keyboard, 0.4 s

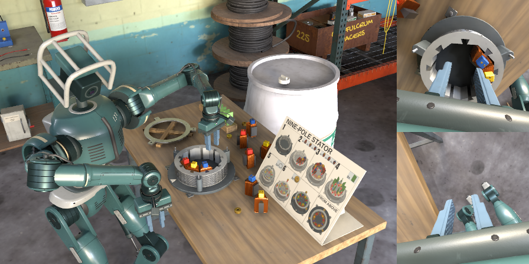R -189 997 1032, 1 100 0, -90 1 -43, 30. L 8 965 1447, 0 100 -2, -67 -1 -74, 39. Base. Camera 1130, -3 53 85, 100 5 0

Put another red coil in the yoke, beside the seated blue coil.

L> d94 f15 w40 e23
